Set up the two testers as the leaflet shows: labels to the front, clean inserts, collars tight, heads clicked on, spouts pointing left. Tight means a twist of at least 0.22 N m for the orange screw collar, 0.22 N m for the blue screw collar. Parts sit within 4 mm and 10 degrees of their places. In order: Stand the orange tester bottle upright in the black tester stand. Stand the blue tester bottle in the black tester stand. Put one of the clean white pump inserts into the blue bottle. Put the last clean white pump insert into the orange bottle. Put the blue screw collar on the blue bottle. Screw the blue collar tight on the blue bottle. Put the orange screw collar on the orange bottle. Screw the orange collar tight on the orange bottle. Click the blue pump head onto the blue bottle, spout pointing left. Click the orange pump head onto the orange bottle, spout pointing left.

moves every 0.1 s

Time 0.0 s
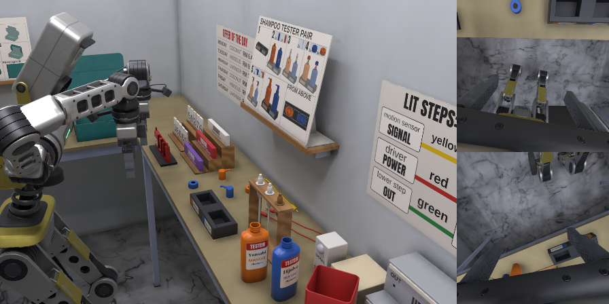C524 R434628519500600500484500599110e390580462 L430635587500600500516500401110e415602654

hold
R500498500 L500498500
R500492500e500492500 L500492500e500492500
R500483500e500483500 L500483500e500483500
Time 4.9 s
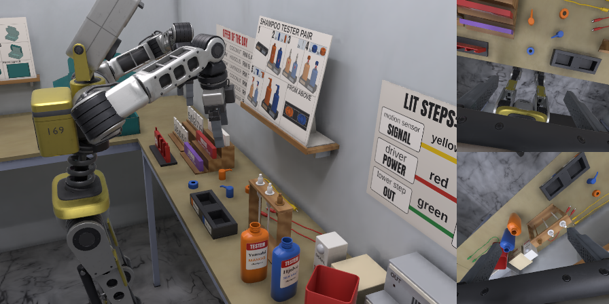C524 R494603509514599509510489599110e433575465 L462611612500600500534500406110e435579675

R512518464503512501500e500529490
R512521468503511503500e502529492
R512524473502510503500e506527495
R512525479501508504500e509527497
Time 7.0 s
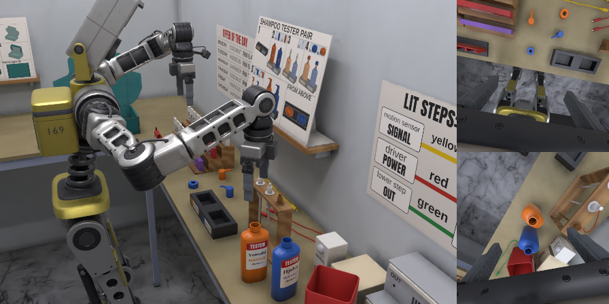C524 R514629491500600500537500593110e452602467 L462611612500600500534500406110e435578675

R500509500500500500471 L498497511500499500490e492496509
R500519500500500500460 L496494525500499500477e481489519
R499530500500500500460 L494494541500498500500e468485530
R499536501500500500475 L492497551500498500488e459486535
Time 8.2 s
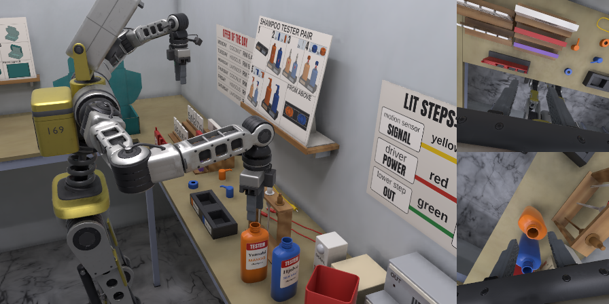C524 R514647492500600500537500593050e448603465 L454611669500600499540499409048e396580704

L498500514
L500500505
hold
hold
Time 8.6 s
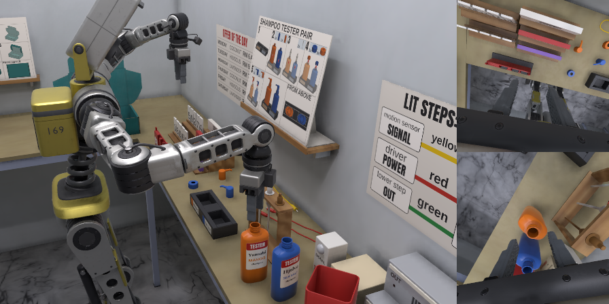C524 R514647491500600500537500593050e448603465 L453611672500600500540500409048e394581705

R500512500
R501524500
R501527500
R500523500
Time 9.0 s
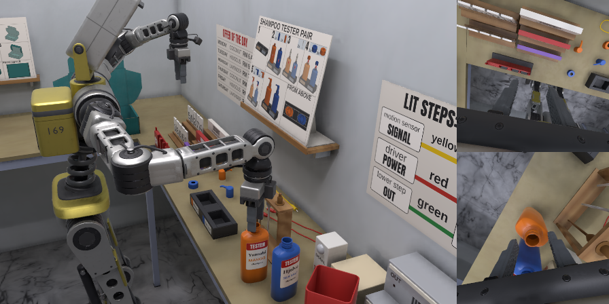C524 R514656491500600500537500593050e448603465 L453611672500600500541500409048e394581705

R500515500
R500507500500500499463
R500502500
hold
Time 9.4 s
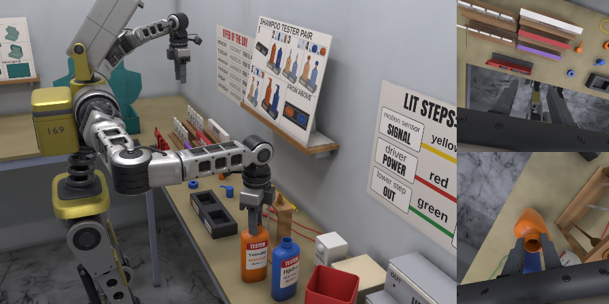C524 R514659491501600500537500593026e447604464 L453611672500600500541500409048e394581705

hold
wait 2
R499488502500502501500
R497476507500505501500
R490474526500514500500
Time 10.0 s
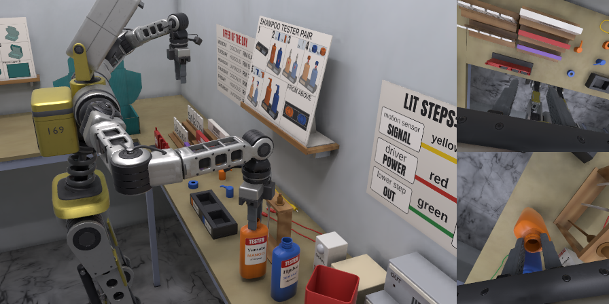C524 R514654493500600500540500592026e447603465 L453611672500600500541500409048e394581705

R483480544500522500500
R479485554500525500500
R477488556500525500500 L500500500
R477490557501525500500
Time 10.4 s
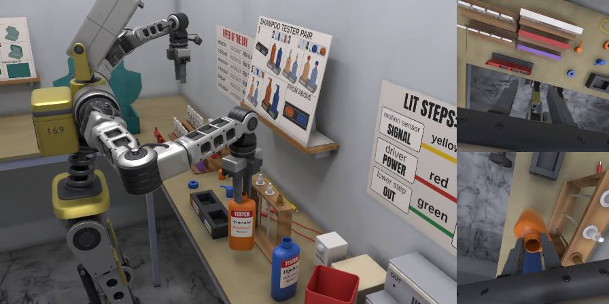C524 R505647513500600499568500573026e452605467 L453611672500600500541500409048e394581705

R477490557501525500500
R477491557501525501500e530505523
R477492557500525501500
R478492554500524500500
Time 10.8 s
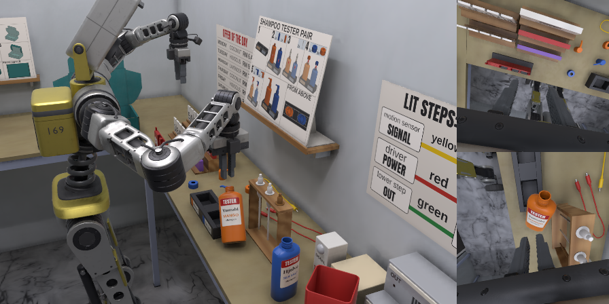C524 R496643538500600499590500544013e464607476 L453611671500600500541500409048e395581705

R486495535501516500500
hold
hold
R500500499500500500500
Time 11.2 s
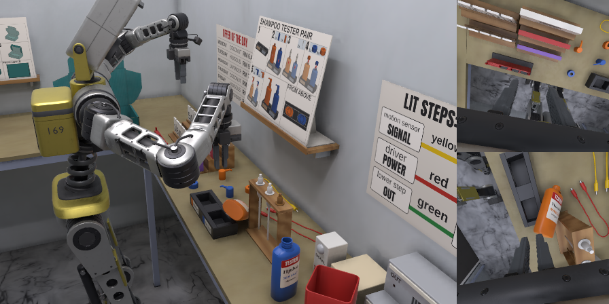C524 R492642547500600500595500531013e469609482 L453611671500600500541500409048e394581705

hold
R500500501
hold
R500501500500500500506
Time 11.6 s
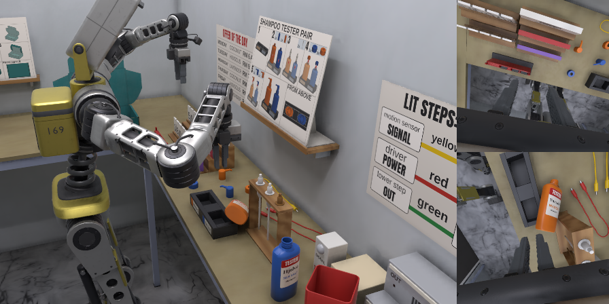C524 R492642547500600500595500531013e469609482 L453611672500600500541500409048e394581705

R500505507495503498500
R500511515489507496513e520497526
R501523526484509494500e528491538
R501535532481511493507e531489550
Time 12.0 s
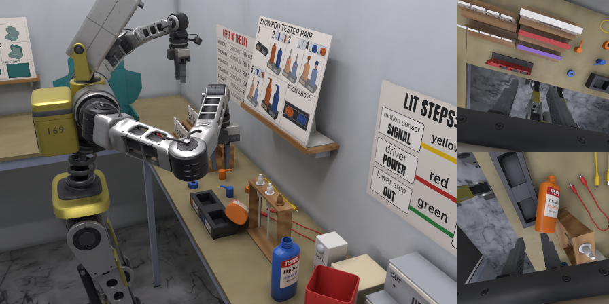C524 R492647553505599486597499523027e477607491 L453611671500600500541500409048e394581705

R501543535480511494500e531488564
R502546536481511495506e526485571
R506547535480511495500e519488579
R510545533479511496504e509493586
